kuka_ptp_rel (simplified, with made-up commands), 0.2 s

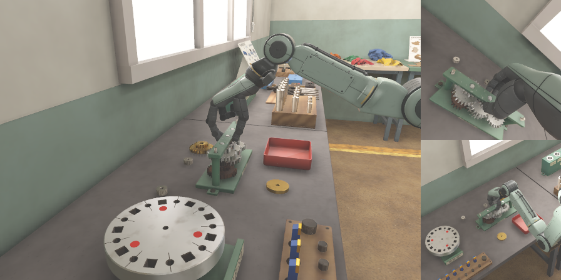R joints 0 10 105 2 -78 -2, 634 24 105, 0 0 -100, 100 4 0, 25, tips 19 35 148, 31 79 150, 8 79 150, -14 51 69. Torso joints 743. Base. Camera 417 767 395, 32 -87 -37, -94 -34 -1

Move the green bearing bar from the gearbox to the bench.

PTP_REL {A1 0.01, A2 0.51, A3 1.77, A4 0.00, A5 -2.22, A6 0.06}
GRIP(10.2)
SET_ring({ring_x 0.0, ring_y 0.9, ring_z -1.5})
